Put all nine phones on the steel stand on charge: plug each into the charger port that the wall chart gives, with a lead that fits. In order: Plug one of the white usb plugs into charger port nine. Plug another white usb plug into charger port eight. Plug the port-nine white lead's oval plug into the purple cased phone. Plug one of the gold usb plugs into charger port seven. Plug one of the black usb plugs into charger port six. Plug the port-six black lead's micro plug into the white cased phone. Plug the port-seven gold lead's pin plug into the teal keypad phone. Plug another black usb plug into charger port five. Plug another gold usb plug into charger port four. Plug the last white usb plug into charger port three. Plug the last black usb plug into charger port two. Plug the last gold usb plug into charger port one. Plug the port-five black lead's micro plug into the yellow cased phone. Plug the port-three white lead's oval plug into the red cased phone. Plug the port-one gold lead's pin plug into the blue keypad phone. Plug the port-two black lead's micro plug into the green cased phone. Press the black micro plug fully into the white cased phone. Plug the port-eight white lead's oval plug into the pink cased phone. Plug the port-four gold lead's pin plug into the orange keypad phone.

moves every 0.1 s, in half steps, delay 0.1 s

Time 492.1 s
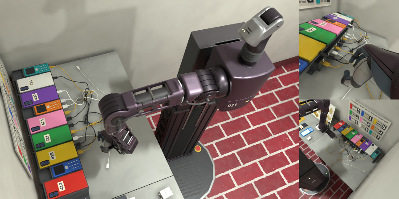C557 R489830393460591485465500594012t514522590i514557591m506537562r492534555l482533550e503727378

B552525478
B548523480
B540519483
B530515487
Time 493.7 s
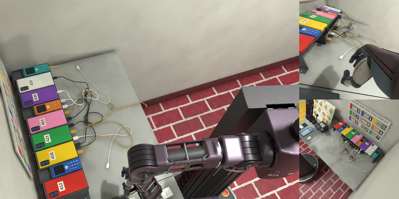C557 R513830354458591494486500599012t514522590i514557591m506537562r492534555l482533550e524727337

B511500495
hold
hold
hold
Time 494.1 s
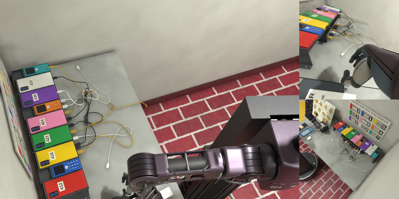C557 R514830350458591495488500599012t514522590i514557591m506537562r492534555l482533550e524727333

hold
hold
R498502508500492500500
R494506523500482500500
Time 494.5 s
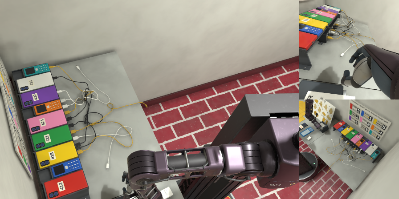C557 R514830351458591495488500599012t514522590i514557591m506537562r492534555l482533550e524727333

R489508532500474500500
R488508534500468500500
R488510536500464500500
R488510534500464500500
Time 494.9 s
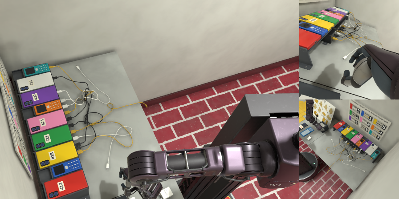C557 R511832356460591488471500596012t514522590i514557591m506537562r492534555l482533550e524729334

R487508534499464502500
R488508534499464502500
R488510534500464500500
R487510534502464501500
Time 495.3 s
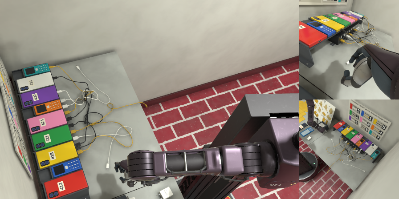C557 R508834363464590477447500585012t514522590i514557591m506537562r492534555l482533550e525734337

R486510536502464501500
R487508534500464500500
R488510534500464500500
R488510534500464500500
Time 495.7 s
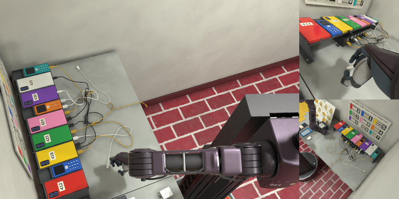C557 R505836370471591469427500568012t514522590i514557591m506537562r492534555l482533550e525739342

R487510534500464500500
R486510536499464502500
R486510536499464502500
R486510536500464500500
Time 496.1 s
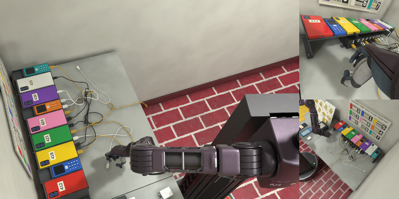C557 R502839377480591463412500547012t514522590i514557591m506537562r492534555l482533550e527746348

R487512534502464501500
R487512534502464501500
R487512532499468502500
R490510528500474500500
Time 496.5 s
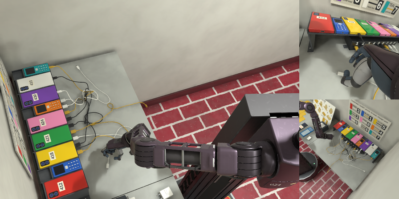C557 R499842385491591459403500522012t514522590i514557591m506537562r492534555l482533550e531753357

R492510523500482500500
R493508517499490502500
R497504510
R501500502502500501500
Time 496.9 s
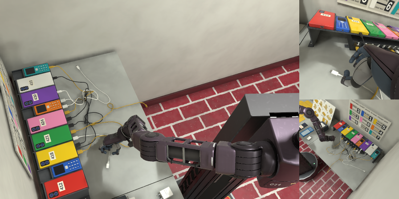C557 R497844390497590457400500508012t514522590i514557591m506537562r492534555l482533550e536759364

hold
hold
hold
R500508485t500502500i500498500
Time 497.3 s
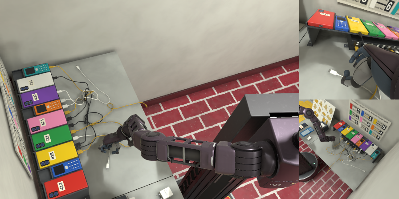C557 R497844391497591458400500508012t514522590i514557591m506537562r492534555l482533550e536759365

R497522472499498502500t501507498i501493498m500500498r500500499l500500499
R496540463499496502500t500503499i500497499m500499500r500499500l500501500
R497550466500494500500t501508497i501493497m500500498r500500498l500500499
R499552475t500497501i500502501m500500501r500500501l500500501
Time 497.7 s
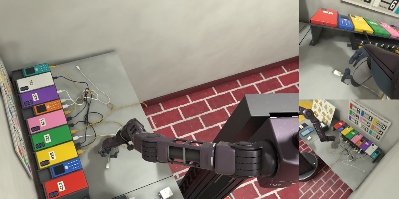C557 R496849386497591458400500507006t515526589i515553590m506537561r492534555l482533549e538762364

R500546485500498500500
R502536494i499504502
R503526497
R503516497
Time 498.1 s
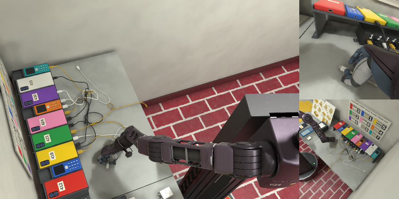C557 R496859383499590457400500504008t515524590i515554591m506537562r492534555l482533550e545770368

R501510496
hold
R502500499
hold
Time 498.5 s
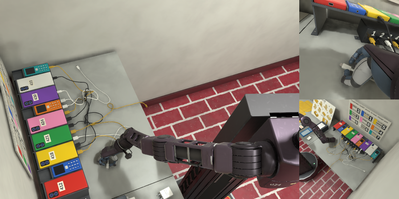C557 R496862383498590457400500504009t515524590i515555591m506537562r492534556l482533550e549774370

hold
Rt500505501i501496501
hold
Ri501495500
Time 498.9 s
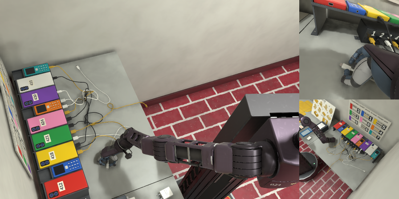C557 R496862383498590457400500504007t515525590i515553592m506537562r492534556l482533550e549774370

Ri500495500
Ri500495500
R503500497t499499499i500498499
Rt500504497i501495497m500500499r500500498l500500498
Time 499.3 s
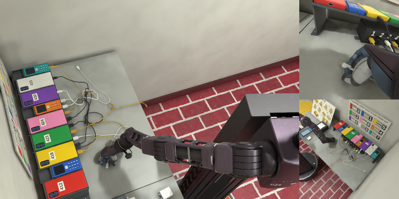C557 R496862383498590457400500504002t515527591i515549592m506537562r492534556l482533550e549774370

Rt500509495i502491494m500500497l501500498
Rt501511495i502490494r500500497
R504492499t501512495i502488494m500500497l501500498
R502482499m500500497r500500498
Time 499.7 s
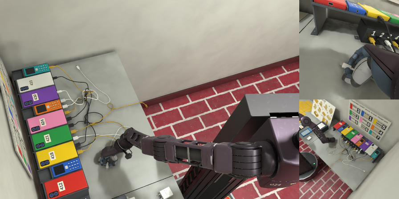C557 R496862383498590457400500504002t515528590i516548591m506537559r492534553l483533548e549774370

R501470498t501510496i502490495r500500498l500500498
R503460497t500506497i500493496m500500497r500500498l500500498
R503448497t500505498i499495497r500500498
R503440497t500506497i498494496m500500498r500500498l500500498
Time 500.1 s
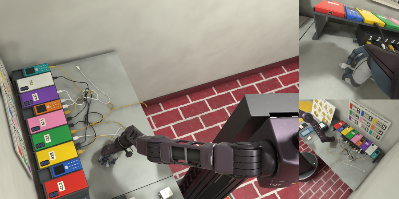C557 R496856383498591458400500505001t515528590i517548592m506537556r492534551l482533546e542768366

R502440499t501508496i501492495m500500498r500500498
R502448499t502509496i502491495m500500498r500501498l500501498
R503466497t502511495i502490494m500501498
Rt502512494i503489493r500501499
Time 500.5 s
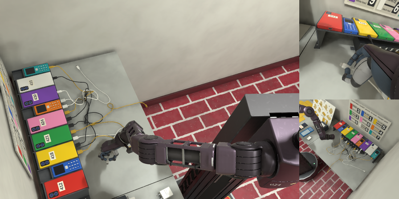C557 R496845383498591458400500505002t515528590i516548592m506537554r492534549l482534544e534758361

Rt501508497i501492496r500501499l500501499
Rt500505498i501495497
hold
R501496496502504501500r499501499
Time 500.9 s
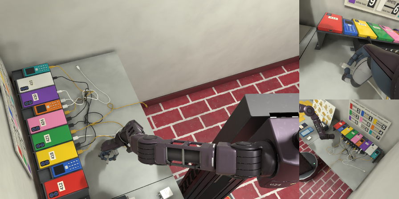C557 R496844383498591458400500504002t515528590i515548592m506538553r492535548l482535543e533757360

R502492492502514501500
R500488484500524500500
R501486480500532500500
R500486477500536500500
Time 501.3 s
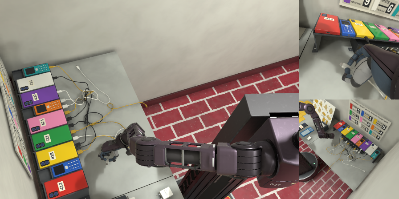C557 R495842381493591458401500517002t515528590i515548592m506538553r491536547l482535543e531754357

R501486475500538500500
R501486475500538500500
R499486475500538500500
R498486477500538500500
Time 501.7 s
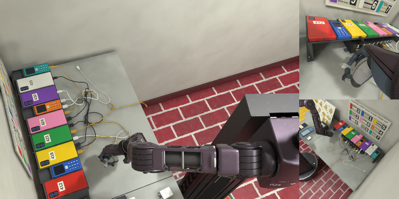C557 R495840377482591462409500542002t515528590i515548592m506538553r491536547l482535543e528747350

R497488474500540500500
R497490474500540500500
R495490474500538500500
R495490474500538500500
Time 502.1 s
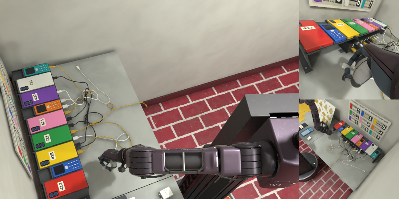C557 R493838372472590468425500566002t515528590i515548592m506538553r491536547l482535543e526741343

R493492473502538501500
R495492474502536501500
R494494478500532500500
R495496482500524500500
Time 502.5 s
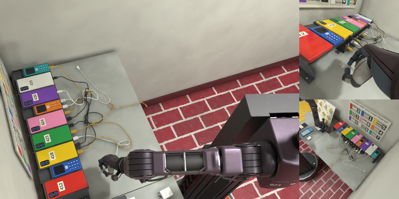C557 R492836367464591477445499583002t515528590i515548592m506538553r491536547l482535543e525736339

R497496487500518500500
R498496491500512500500
hold
hold
